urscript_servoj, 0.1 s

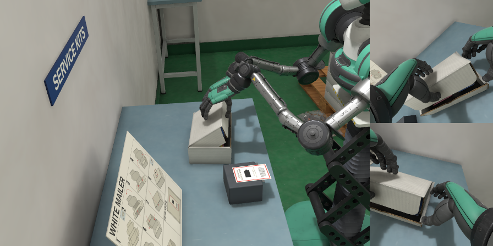R joints 19 21 -16 109 26 -74 42, 523 -127 937, 5 44 -90, 99 -16 -2, 70, tips 15 4 124, 21 90 126, 4 89 125, -13 89 121, -28 91 108. L joints 53 19 -55 100 20 -86 51, 535 0 992, 8 -1 -100, -99 11 -8, 62, tips 15 -8 124, 21 -85 126, 4 -85 125, -13 -85 122, -27 -87 109. Torso joints 319. Base. Camera 595 1316 1830, 4 -83 -55, -100 0 -7
servoj([0.3271, 0.3747, -0.2809, 1.9069, 0.4557, -1.2867, 0.7328]) # right
rq_move(69) # right
set_thumb([0.015, 0.004, 0.124]) # right
set_index([0.021, 0.090, 0.126]) # right
set_middle([0.004, 0.089, 0.125]) # right
set_ring([-0.013, 0.089, 0.121]) # right
set_little([-0.028, 0.091, 0.108]) # right
servoj([0.9233, 0.3273, -0.9565, 1.7502, 0.3498, -1.5028, 0.8815]) # left
rq_move(91) # left
set_thumb([0.015, -0.008, 0.124]) # left
set_index([0.021, -0.085, 0.126]) # left
set_middle([0.004, -0.085, 0.125]) # left
set_ring([-0.013, -0.085, 0.122]) # left
set_little([-0.027, -0.087, 0.109]) # left
set_torso([0.319])
set_base([0.000, 0.000, 0.0000])

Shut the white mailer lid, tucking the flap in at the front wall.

servoj([0.3244, 0.3682, -0.2938, 1.8803, 0.4421, -1.2763, 0.7320]) # right
rq_move(109) # right
set_thumb([0.014, 0.009, 0.124]) # right
set_index([0.019, 0.087, 0.126]) # right
set_ring([-0.012, 0.090, 0.121]) # right
set_little([-0.027, 0.091, 0.108]) # right
servoj([0.9157, 0.3305, -0.9631, 1.7410, 0.3337, -1.4776, 0.8840]) # left
rq_move(131) # left
set_thumb([0.015, -0.014, 0.124]) # left
set_little([-0.028, -0.087, 0.109]) # left
set_base([0.000, 0.000, -0.0002])
